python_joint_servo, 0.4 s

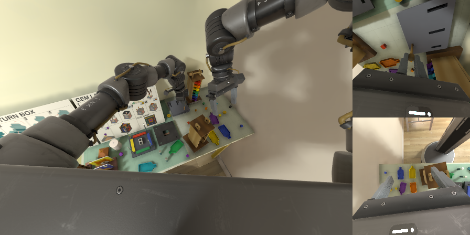R joints 123 4 -134 102 -67 48 -46, 433 -185 313, -40 -30 -87, -59 81 0, 100. L joints 78 -9 -102 34 -64 13 42, 621 -26 93, -1 -26 -97, 100 -7 0, 17. Torso joints 826. Base. Camera 119 3 708, 53 3 -85, 5 -100 0
right.servo_j([2.142, 0.069, -2.344, 1.773, -1.166, 0.846, -0.796])
right.gripper.move(0.100)
left.servo_j([1.368, -0.158, -1.784, 0.597, -1.125, 0.230, 0.739])
left.gripper.move(0.017)
torso.move(0.826)
base.move(0.000, 0.000, 0.000)

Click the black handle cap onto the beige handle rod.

right.servo_j([2.103, 0.102, -2.349, 1.751, -1.179, 0.765, -0.631])
right.gripper.move(0.060)
left.servo_j([1.400, -0.137, -1.749, 0.654, -1.160, 0.210, 0.763])
left.gripper.move(0.000)
